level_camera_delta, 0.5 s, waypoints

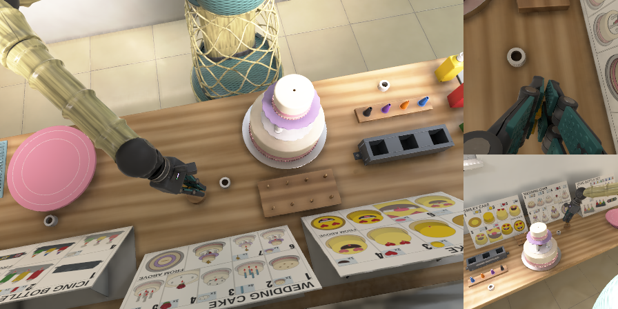R -149 823 190, 40 91 -10, -25 0 -97, 5. Base. Camera 915, -5 94 33, 100 6 0

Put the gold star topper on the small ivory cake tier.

R513431510499498500495 B500500500
